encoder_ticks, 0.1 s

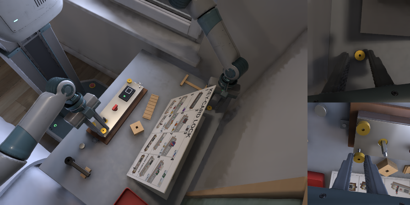R joints 45 37 -94 135 -164 97 96, 423 -135 85, 45 0 -89, 1 100 0, 24. L joints 75 19 -114 39 111 -57 -60, 770 256 40, 3 -12 -99, -97 -26 1, 40. Torso joints 776. Base. Camera 704 -259 852, -20 41 -89, 85 52 5
2562,2471,978,3585,178,3149,3136,24,2903,2269,750,2493,3314,1397,1367,40,776,0,0,2048

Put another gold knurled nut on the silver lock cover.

2578,2472,952,3582,177,3138,3153,14,2903,2270,750,2494,3314,1397,1368,40,775,0,0,2048
